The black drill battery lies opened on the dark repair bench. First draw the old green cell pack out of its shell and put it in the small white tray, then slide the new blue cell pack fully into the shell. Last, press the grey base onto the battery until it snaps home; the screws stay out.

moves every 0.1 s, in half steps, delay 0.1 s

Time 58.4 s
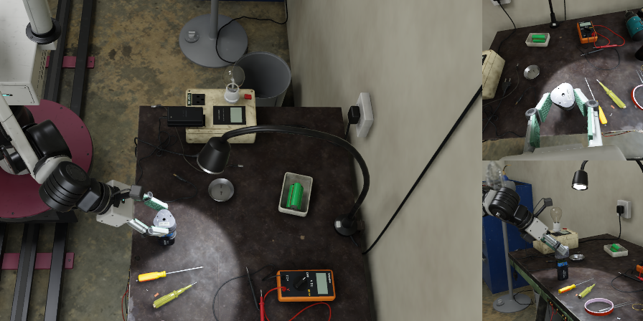C560 R478809386570571506509500400046e388676444

R500514498
R500514500
R500514500
R500514500
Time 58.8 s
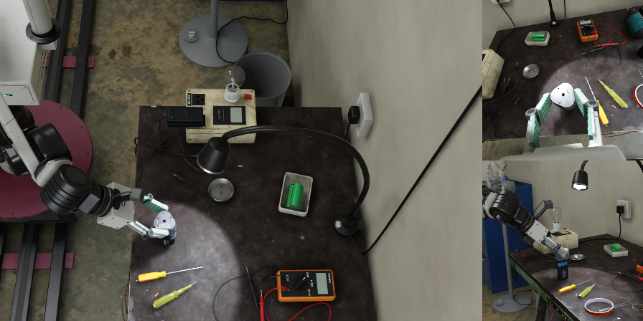C560 R478811386570571506509500400046e389677442

R500514500
R500514500
R500514500
R500514500
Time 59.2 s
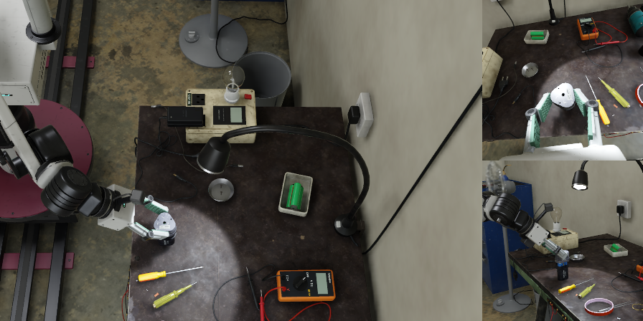C560 R478813386570571506509500400046e390678441

R500514500
R500514500
R500514500
R500514500
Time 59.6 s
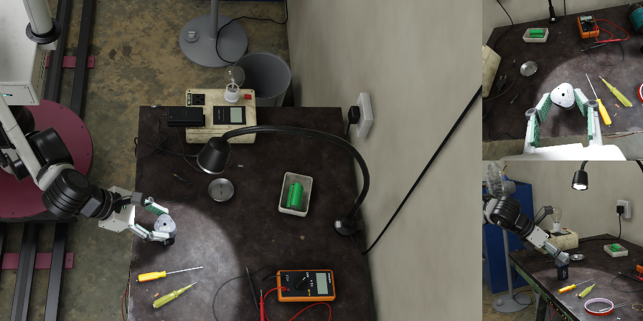C560 R478815386570571506509500400046e391680440

R500514500
R500512500
hold
hold
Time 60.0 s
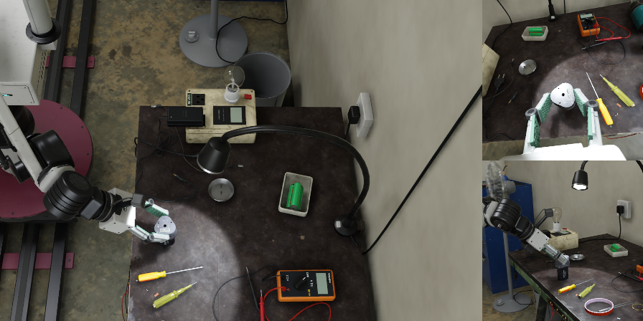C560 R478817386570571506509500400046e392681439

R500500500
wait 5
R500494500
R500488500
R500486500
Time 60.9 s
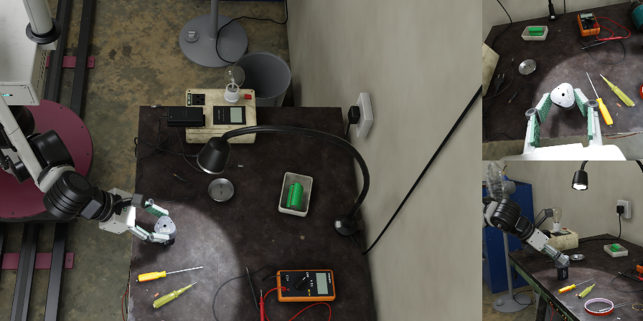C560 R478818386570571506509500400046e392681439

hold
hold
hold
hold
R500506500
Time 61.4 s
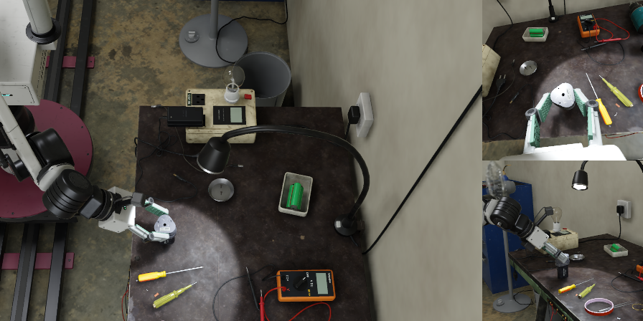C560 R478816386570571506509500400046e391680440

R500512500500498500518
R500512500
hold
R500504500500500500500
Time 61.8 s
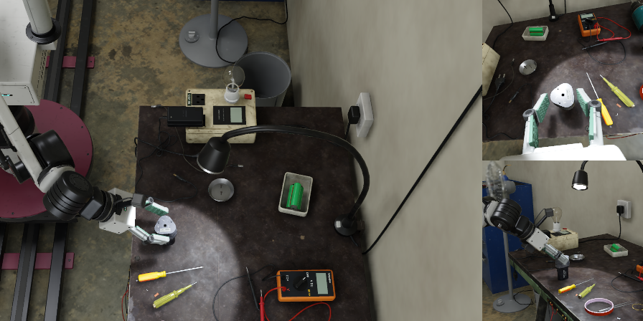C560 R478817386570571507509500400064e392681439

hold
hold
hold
R492484499
R484466498500500500525
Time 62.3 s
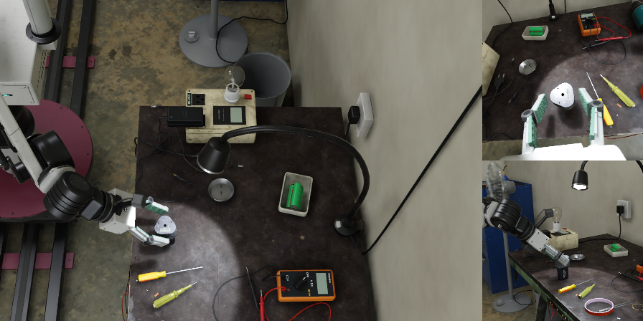C560 R478818386570571507509500400065e392681439

R470446499
R458434497
R446426496
R438424495
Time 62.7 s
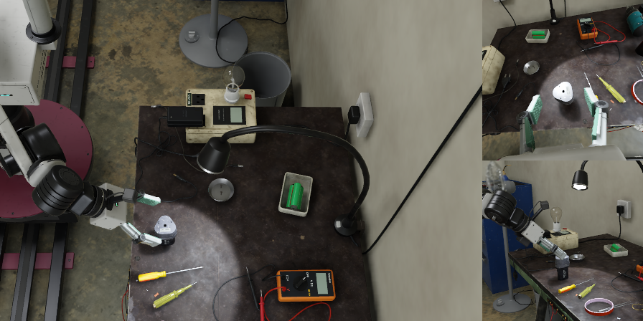C560 R475811386570571507509500400084e387676442

R444436496
R458452497
R474470497
hold
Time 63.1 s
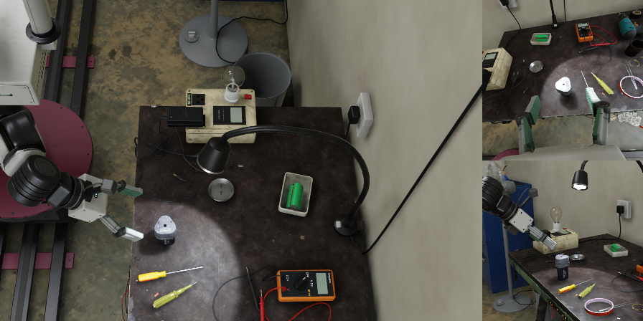C560 R465800385570571507509500400090e379669448

hold
hold
hold
hold
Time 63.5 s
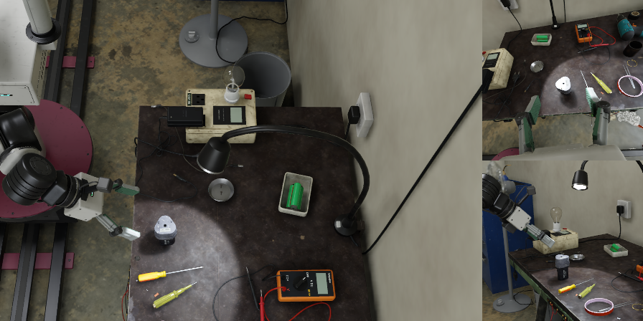C560 R464798385570571507509500400090e377668449

hold
hold
hold
hold
